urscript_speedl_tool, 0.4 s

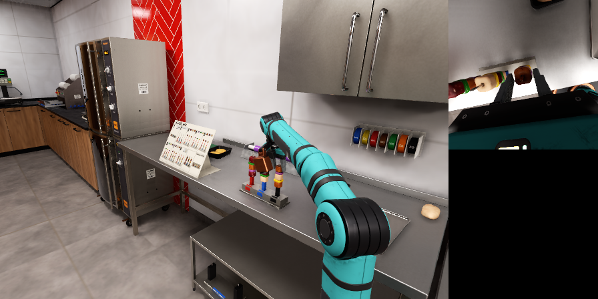R 252 417 1044, 25 94 23, 68 0 -73, 40. Base. Camera 602, 0 31 95, 100 -1 0

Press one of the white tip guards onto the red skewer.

speedl(in_tool([-0.062, 0.020, -0.053, -0.07, -0.01, 0.18]), a=5)
rq_move(171)
set_base([0.000, 0.000, 0.000])
